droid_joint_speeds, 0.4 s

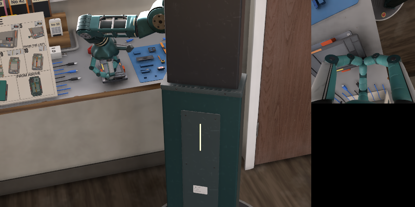R joints -93 23 63 -37 -103 -68, 121 400 24, 0 0 -100, -93 36 0, 4, tips 0 -11 136, 10 6 136, -9 5 136. Torso joints 821. Base. Camera -1395 -237 979, 80 24 -55, 26 -96 -5

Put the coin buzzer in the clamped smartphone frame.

[-0.02, 0.01, -0.03, 0.01, 0.00, 0.03, 1.00, 0.000, 0.000, 0.000, 0.000, 0.000, 0.000, 0.000, 0.000, 0.000, 0.000, 0.000, 0.000, 0.000]
